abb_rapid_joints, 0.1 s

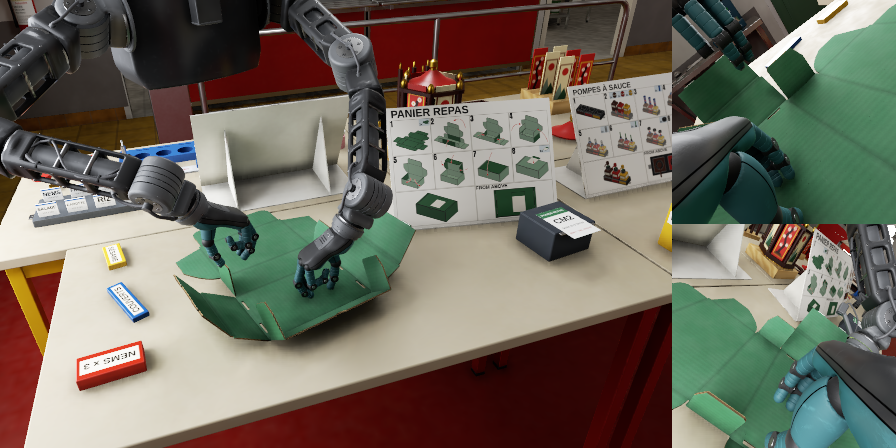R joints 54 60 -74 102 102 -54 -59, 466 -196 918, 1 3 -100, 5 100 3, 30, tips 15 24 124, 24 69 125, 6 69 125, -10 40 66. L joints 73 0 -117 41 -37 52 88, 550 -52 818, 1 2 -100, 32 95 2, 30, tips 15 -24 124, 24 -69 126, 6 -70 126, -10 -40 66. Torso joints 422. Base. Camera 1238 -548 1474, -67 53 -51, 63 77 -3
T_ROB_R: MoveAbsJ [54.1,59.7,-74.2,102.0,102.4,-53.8,-59.2], vmax, fine, tool0;
T_ROB_R: g_MoveTo 30.2;
T_ROB_R: Set_thumb [15.0,24.2,124.4];
T_ROB_R: Set_index [23.6,69.4,125.5];
T_ROB_R: Set_middle [5.8,69.4,125.4];
T_ROB_R: Set_ring [-10.2,40.3,65.7];
T_ROB_L: MoveAbsJ [73.2,0.1,-117.2,40.7,-37.5,52.3,88.5], vmax, fine, tool0;
T_ROB_L: g_MoveTo 30.4;
T_ROB_L: Set_thumb [15.1,-24.0,124.3];
T_ROB_L: Set_index [23.9,-68.9,126.0];
T_ROB_L: Set_middle [6.1,-69.8,126.0];
T_ROB_L: Set_ring [-9.8,-39.8,66.3];
Set_torso [421.6];
Set_base [0.0,0.0,0.0];

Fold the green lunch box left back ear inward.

T_ROB_R: MoveAbsJ [50.6,66.4,-75.0,112.8,99.3,-49.5,-55.1], vmax, fine, tool0;
T_ROB_R: g_MoveTo 30.6;
T_ROB_R: Set_thumb [15.1,23.5,124.5];
T_ROB_R: Set_index [23.1,69.8,125.4];
T_ROB_R: Set_ring [-10.2,40.7,66.4];
T_ROB_L: MoveAbsJ [72.1,-0.5,-118.6,40.0,-38.6,51.1,89.1], vmax, fine, tool0;
T_ROB_L: g_MoveTo 36.4;
T_ROB_L: Set_thumb [15.2,-23.8,124.3];
T_ROB_L: Set_index [24.0,-79.5,127.9];
T_ROB_L: Set_middle [6.1,-71.3,128.0];
T_ROB_L: Set_ring [-9.8,-39.8,66.4];
Set_torso [420.3];
Set_base [0.0,0.2,0.0];
